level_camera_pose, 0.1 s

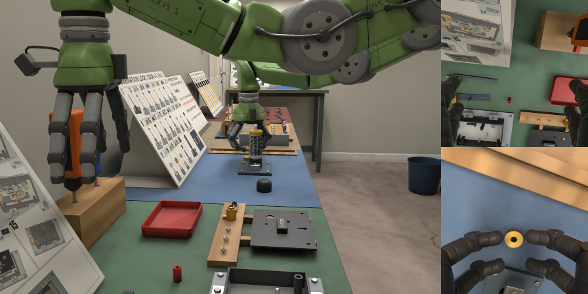R 82 277 1127, 0 100 0, 97 0 23, 23, tips 18 -19 131, 18 19 131, -18 19 131, -18 -19 131. L -169 129 497, 0 100 0, 4 0 100, 126, tips 18 74 147, 18 -74 147, -18 -74 147, -18 74 147. Base. Camera 306, 0 23 97, 100 1 0
R521569532500600500597500523023t500500500i500500500m500500500r500500500 L458532374500600500504500600126t500500500i500500500m500500500r500500500 B500500500

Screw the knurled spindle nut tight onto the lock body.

R521571532500600500597500522023t500500501
